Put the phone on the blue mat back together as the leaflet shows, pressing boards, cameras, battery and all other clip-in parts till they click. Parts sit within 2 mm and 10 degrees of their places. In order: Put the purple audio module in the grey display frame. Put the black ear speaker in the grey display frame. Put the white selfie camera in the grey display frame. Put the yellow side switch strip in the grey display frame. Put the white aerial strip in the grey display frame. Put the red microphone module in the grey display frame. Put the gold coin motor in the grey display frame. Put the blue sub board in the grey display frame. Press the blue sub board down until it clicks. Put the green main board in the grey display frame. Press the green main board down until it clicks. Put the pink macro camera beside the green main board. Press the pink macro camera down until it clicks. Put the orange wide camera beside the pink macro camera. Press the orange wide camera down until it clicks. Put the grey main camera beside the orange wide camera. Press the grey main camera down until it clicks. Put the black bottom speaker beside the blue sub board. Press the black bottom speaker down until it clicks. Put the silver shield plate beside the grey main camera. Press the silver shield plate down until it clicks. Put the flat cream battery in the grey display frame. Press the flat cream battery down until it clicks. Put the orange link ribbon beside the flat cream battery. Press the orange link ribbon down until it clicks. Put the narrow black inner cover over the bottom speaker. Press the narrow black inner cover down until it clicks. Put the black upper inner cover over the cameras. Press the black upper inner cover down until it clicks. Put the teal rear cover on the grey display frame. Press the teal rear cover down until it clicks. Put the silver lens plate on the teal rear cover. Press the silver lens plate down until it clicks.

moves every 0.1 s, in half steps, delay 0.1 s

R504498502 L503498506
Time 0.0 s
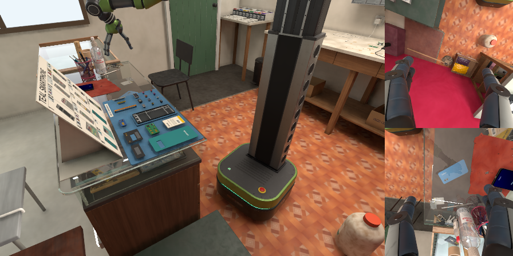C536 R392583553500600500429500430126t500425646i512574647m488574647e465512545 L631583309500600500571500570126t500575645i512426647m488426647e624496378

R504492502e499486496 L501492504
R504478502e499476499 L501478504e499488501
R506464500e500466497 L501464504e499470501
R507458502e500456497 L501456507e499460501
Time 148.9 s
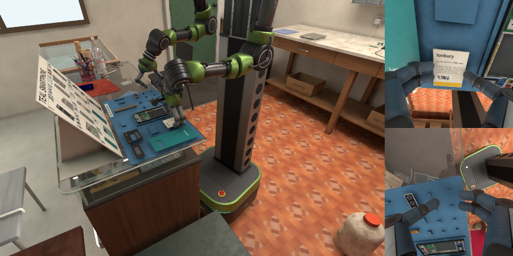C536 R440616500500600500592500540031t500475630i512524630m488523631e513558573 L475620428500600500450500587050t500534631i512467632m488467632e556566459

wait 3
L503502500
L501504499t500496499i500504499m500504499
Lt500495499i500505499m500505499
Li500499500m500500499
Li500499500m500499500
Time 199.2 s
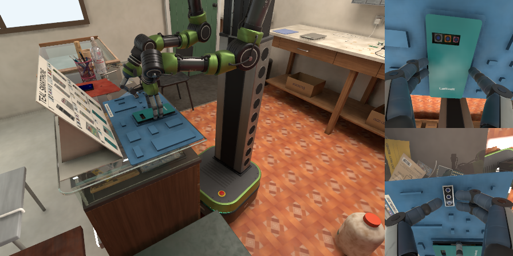C536 R423618489495600497587506550022t500480630i512519631m488519631e504563559 L452617445500600501450499587076t500547645i512454646m488454646e543564457

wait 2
Lt500495500i500504500m500504500
Lt500498500i500501500m500501500
Lt500501500i500499500m500499500
Lt500502500i500498500m500498500
Lt500503500i500496500m500496500
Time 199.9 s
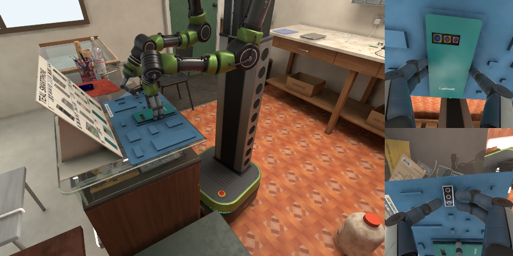C536 R423618489495600497587506550022t500480630i512519631m488519631e504563559 L452618445500600501450499587079t500549645i512453646m488453646e543563457

Lt500503500
hold
hold
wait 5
L503486500
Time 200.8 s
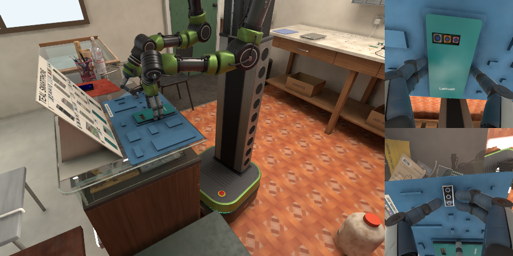C536 R423618489495600497587506550022t500480630i512519631m488519631e504563559 L452618445500600501450499587085t500552646i512450646m488450646e543563457

L503476497
L508474490499500499500
L515482478494500497500
L524490461490500495500
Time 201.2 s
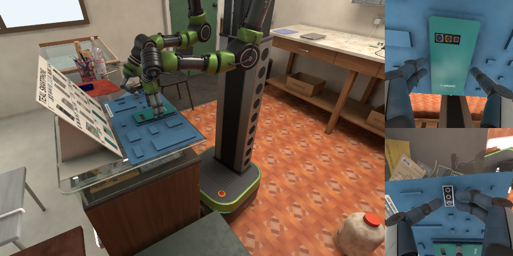C536 R423618489495600497587506550022t500480630i512519631m488519631e504563559 L452615445500600501450499587085t500552645i512450646m488450646e543563457

L532496449488500492500
L532496449488500492500
L527498459489500494500
L520502474
